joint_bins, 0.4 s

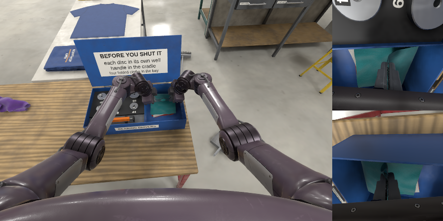R joints 43 -2 -16 40 -43 -57 -41, 655 -29 75, 22 30 -93, -96 -9 -25, 2. L joints 38 2 -17 50 -45 -58 -28, 649 68 75, 27 -25 -93, 96 9 25, 2. Torso joints 909. Base. Head 0 56. Camera 129 0 748, 55 0 -83, 0 -100 0

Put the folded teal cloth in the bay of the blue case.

115 126 138 137 120 112 131 0 118 123 141 130 120 115 128 0 128 128 128 128 128 128
